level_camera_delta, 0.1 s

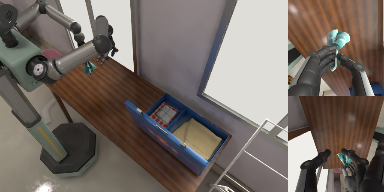R -251 1093 1180, -6 100 4, -66 -1 -75, 27, tips 0 -23 145, 23 102 129, 0 21 146, -23 101 131. L -467 1228 1273, 2 100 -1, 93 -1 38, 0, tips 0 10 145, 23 -8 147, 0 -8 147, -23 -8 147. Base. Camera 1452, 0 80 60, 100 0 0

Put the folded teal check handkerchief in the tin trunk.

R500500500500500500501t500499500i500500500m500500500r500502498 L499492500500487500499t500498499i500500500m500504498r500500500 B500500500
